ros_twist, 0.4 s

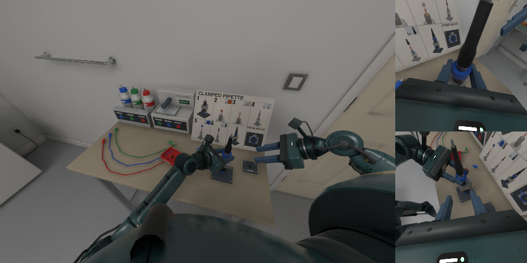R 339 -308 218, 49 59 -64, 78 -63 1, 42. L 414 -229 149, 27 -88 -39, -96 -29 0, 39. Base. Camera 110 -21 599, 71 -18 -68, -25 -97 0

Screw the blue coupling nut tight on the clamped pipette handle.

right_twist: {linear: {x: 0.000, y: 0.000, z: 0.000}, angular: {x: 0.00, y: 0.00, z: 0.00}}
right_gripper: {position: 0.042}
left_twist: {linear: {x: 0.000, y: 0.000, z: 0.000}, angular: {x: 0.01, y: -0.01, z: -0.38}}
left_gripper: {position: 0.030}
cmd_vel: {linear: {x: 0.000, y: 0.000}, angular: {z: 0.000}}
